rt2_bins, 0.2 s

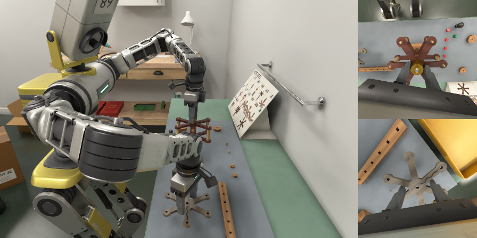R 390 -194 844, 0 0 -100, -51 -86 0, 62. L 410 117 980, 0 0 -100, 27 96 0, 36. Base. Camera 383 -717 1386, -3 90 -44, 100 3 0

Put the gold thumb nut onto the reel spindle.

0 128 128 128 128 128 128 121 128 128 128 128 128 212 172 128 128 128
